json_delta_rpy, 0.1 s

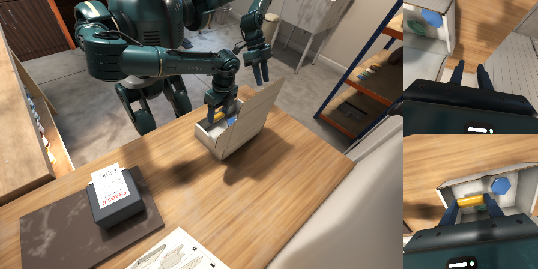R 453 -26 100, 0 0 -100, 3 100 0, 59. L 467 203 157, 55 -2 -83, 4 100 0, 30. Base. Camera 761 -424 610, -43 45 -78, 67 74 5

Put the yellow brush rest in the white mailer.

{"right": {"position": {"x": 0.0, "y": 0.2, "z": -8.6}, "grip": 0.40}}
